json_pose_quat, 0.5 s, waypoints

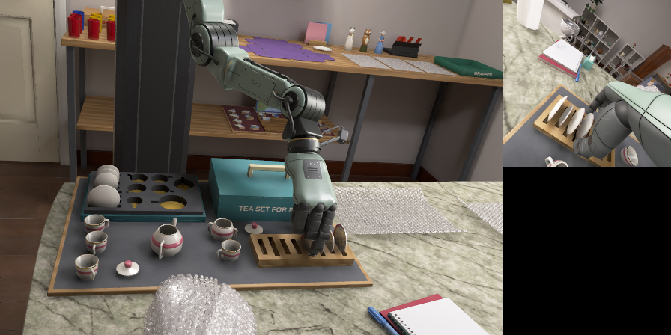R 758 183 53, 0 0 -100, 99 -11 0, 38, tips 19 16 149, 19 94 150, 8 53 90, -13 49 80. Base. Camera 1435 -238 557, -84 34 -43, 31 94 14
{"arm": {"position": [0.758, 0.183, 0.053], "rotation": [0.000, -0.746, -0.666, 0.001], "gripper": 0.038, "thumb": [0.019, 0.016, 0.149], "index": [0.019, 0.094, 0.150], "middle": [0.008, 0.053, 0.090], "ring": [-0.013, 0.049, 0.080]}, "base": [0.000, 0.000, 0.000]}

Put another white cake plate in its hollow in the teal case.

{"arm": {"position": [0.758, 0.182, 0.060], "gripper": 0.021, "thumb": [0.020, 0.028, 0.147], "index": [0.020, 0.084, 0.149], "middle": [0.008, 0.052, 0.082], "ring": [-0.013, 0.049, 0.074]}}
